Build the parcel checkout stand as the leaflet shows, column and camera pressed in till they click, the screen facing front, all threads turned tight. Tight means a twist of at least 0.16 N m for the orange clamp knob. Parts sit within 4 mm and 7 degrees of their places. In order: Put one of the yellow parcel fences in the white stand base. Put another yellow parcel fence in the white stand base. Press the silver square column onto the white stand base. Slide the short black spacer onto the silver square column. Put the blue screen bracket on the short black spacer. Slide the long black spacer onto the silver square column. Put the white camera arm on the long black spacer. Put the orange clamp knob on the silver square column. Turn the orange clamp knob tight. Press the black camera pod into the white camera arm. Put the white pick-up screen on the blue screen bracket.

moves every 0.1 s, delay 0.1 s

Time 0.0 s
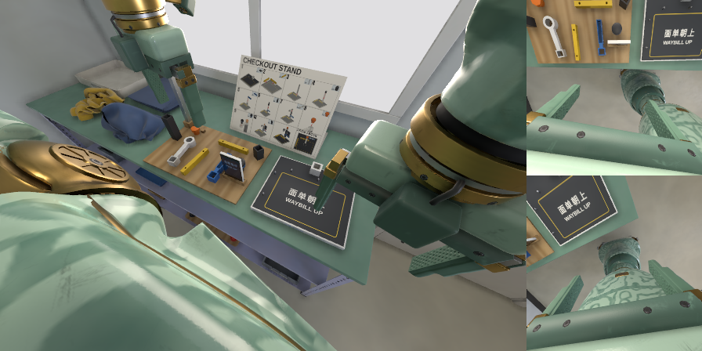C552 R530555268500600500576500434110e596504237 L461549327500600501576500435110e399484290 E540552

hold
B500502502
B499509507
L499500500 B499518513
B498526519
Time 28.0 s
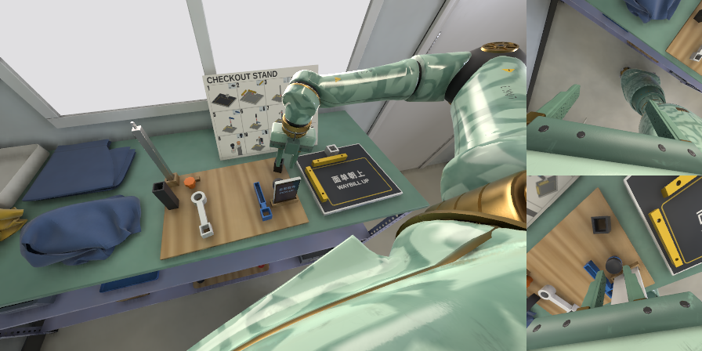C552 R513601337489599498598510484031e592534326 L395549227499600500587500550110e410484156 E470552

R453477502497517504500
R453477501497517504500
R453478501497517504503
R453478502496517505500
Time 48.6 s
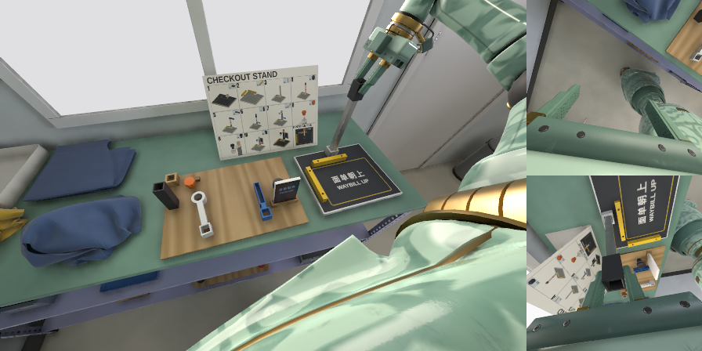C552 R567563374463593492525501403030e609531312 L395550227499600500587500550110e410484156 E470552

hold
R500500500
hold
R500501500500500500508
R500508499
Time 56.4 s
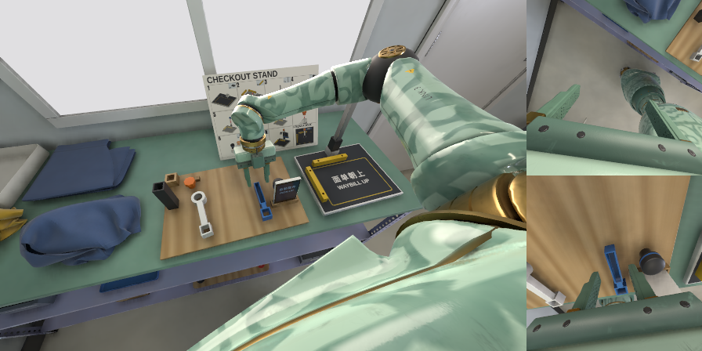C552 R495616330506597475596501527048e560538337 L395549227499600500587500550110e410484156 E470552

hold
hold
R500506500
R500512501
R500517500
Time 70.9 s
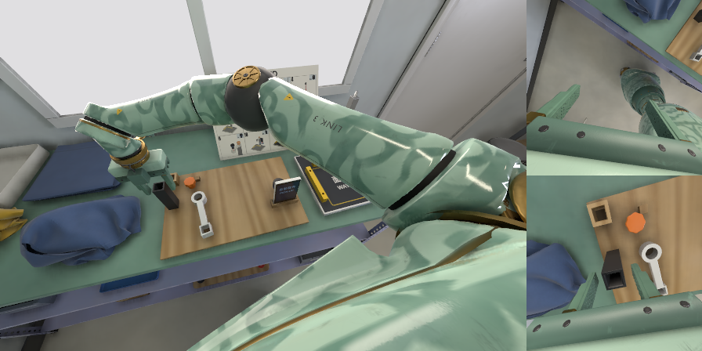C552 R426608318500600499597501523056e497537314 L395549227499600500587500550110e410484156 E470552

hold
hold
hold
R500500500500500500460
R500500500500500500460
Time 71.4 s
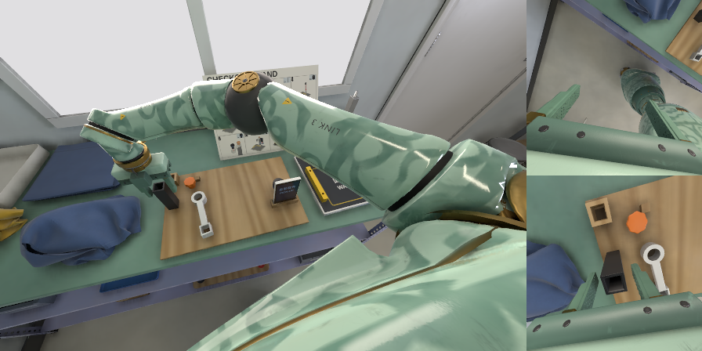C552 R426610318499600499597501523056e497539314 L395549227499600500587500550110e410484156 E470552

R500499500500500500465
hold
hold
R501500499
hold
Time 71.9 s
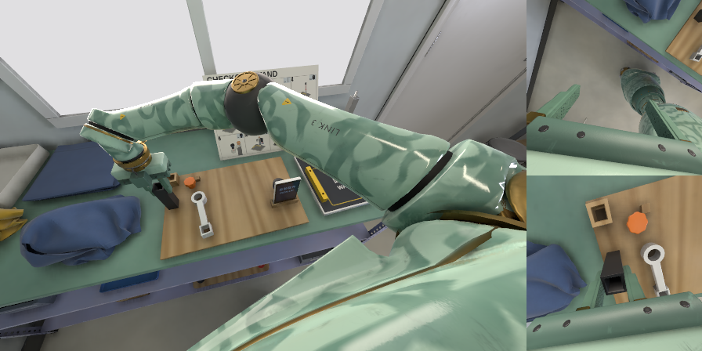C552 R426610318499600499597501523030e497539314 L395549227499600500587500550110e410484156 E470552

hold
hold
R500490500
R501480500
R504469500500501500500
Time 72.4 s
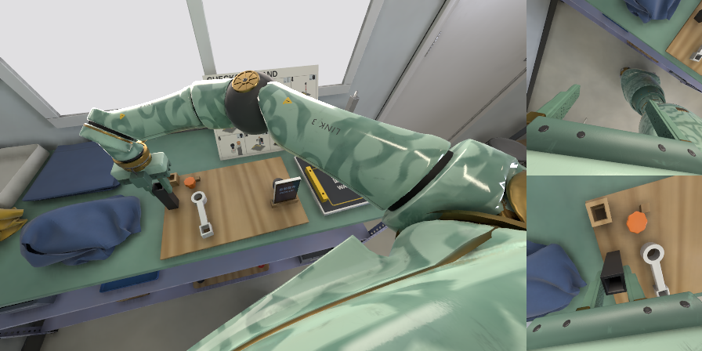C552 R426609318499600499597501523030e497538314 L395549227499600500587500550110e410484156 E470552

R509462502500502500500
R522465508500507500500
R535472514500511500500
R542477517499513500500
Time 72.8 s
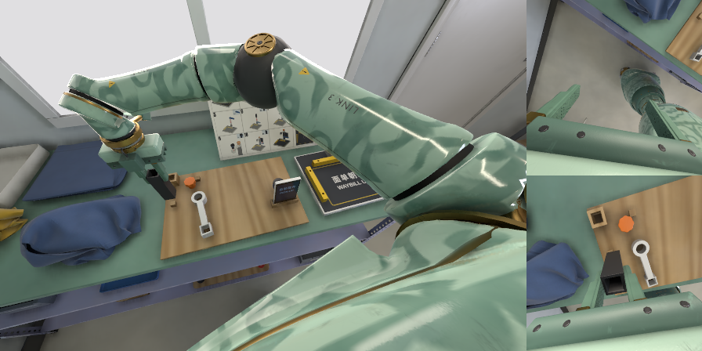C552 R433593320499600500599501516030e508525322 L395549227500600500587500550110e410484156 E470552

R544480517499514499500
R545481517500514499500
R545481518500514499500
R545480518499514499500
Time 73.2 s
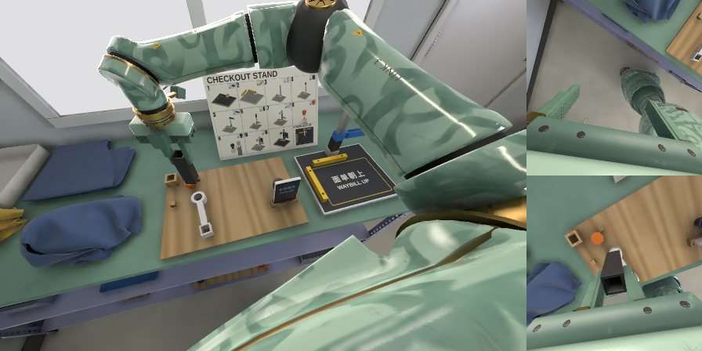C552 R449585327498600500600502498030e522519329 L395549227500600500587500550110e410484156 E470552

R545481518499514499500
R545481518500514499500
R545481517500514499500
R545481517500514499500
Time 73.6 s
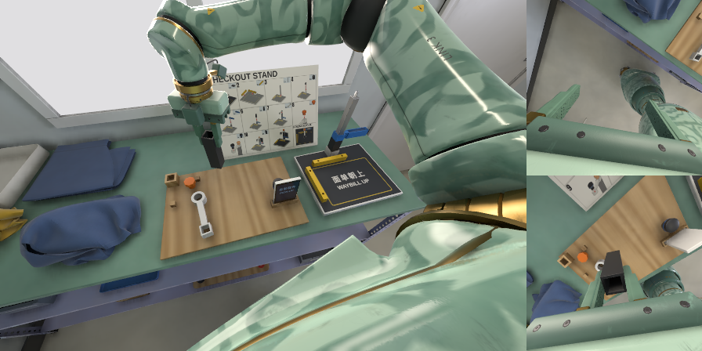C552 R469576335499600500597501477030e542514333 L395549227500600500587500550110e410484156 E470552

R545481518500514499500
R544481518500514499500
R545481518500514499500
R545481518500514499500
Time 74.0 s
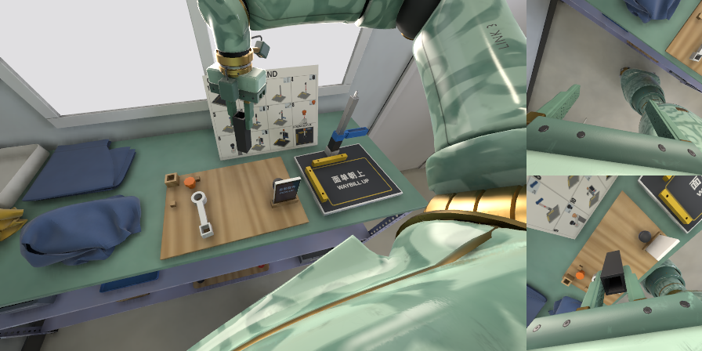C552 R489568342499600501590501457030e561510331 L395549227500600500587500550110e410484156 E470552

R545481518499514500500
R544481517499514500500
R544481517500514499500
R545481518500514499500
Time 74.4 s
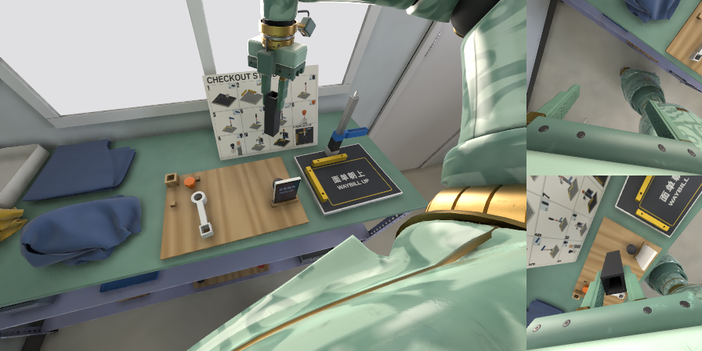C552 R508559350498600500579501439030e578509327 L395549227500600500587500550110e410484156 E470552

R545481518500514499500
R545481518500515499500
R545481518500515499500
R545481518500514499500
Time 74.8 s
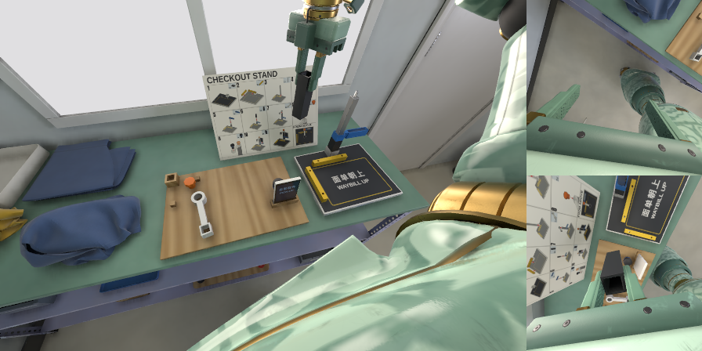C552 R528551358499600501564501423030e590509321 L395549227500600500587500550110e410484156 E470552

R545481518500514499500e515502491
R545481518501514499500e512502493
R544481518501514499500e509501494
R545481518500514499500e506498494
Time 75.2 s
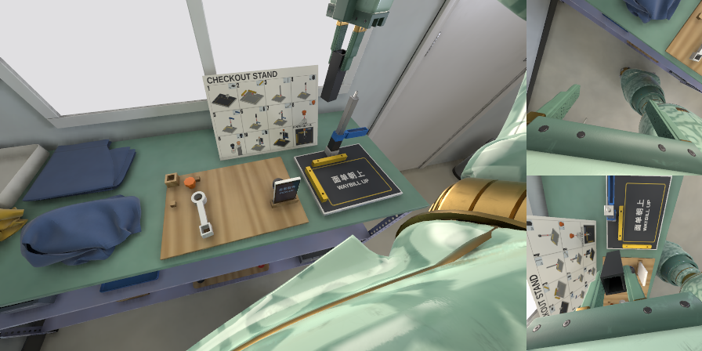C552 R550541367499600501543502410030e599510316 L395549227499600500587500550110e410484156 E470552

R543485517500513499500
R535499514500511499500
R525513510500508499500e507514501
R514519506
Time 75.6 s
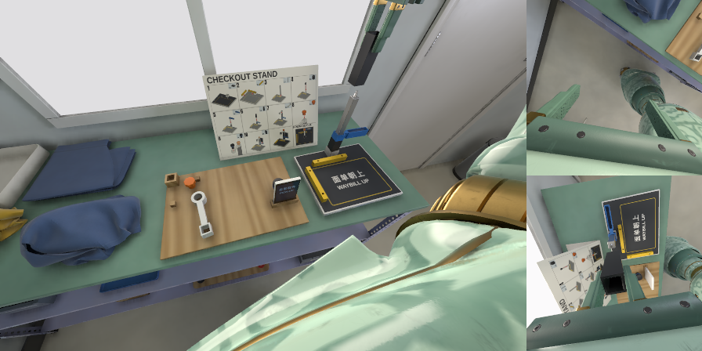C552 R565537373499600501528501404030e600510314 L395549227499600500587500550110e410484156 E470552

R505517502
R501509500
R500502499
hold
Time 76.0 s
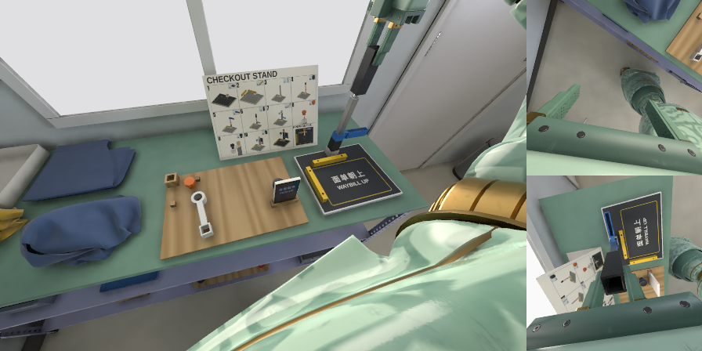C552 R569544374500600501525501403030e603515314 L395549227499600500587500550110e410484156 E470552

hold
R499501500
R499503500
R499505500
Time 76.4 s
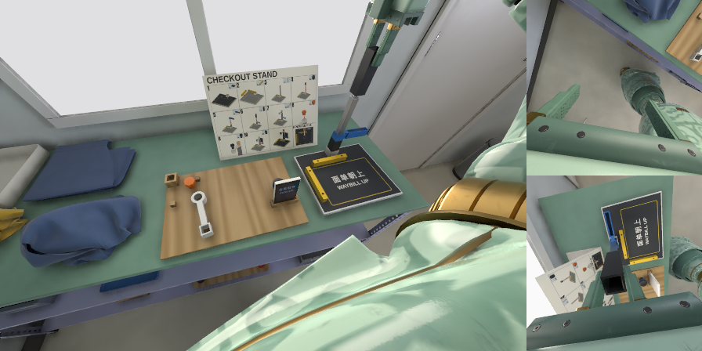C552 R568545374500600501525501403030e603515314 L395549227499600500587500550110e410484156 E470552

R500506500
R501505500
R501505499
R500505499
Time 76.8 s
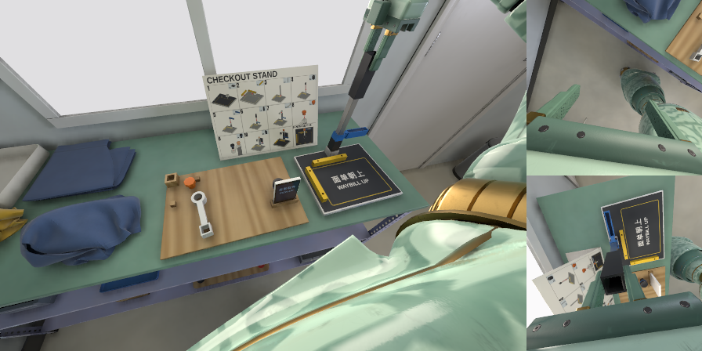C552 R568547374500600501525501403030e603517314 L395549227499600500587500550110e410484156 E470552

R500505500
R500503500
hold
hold
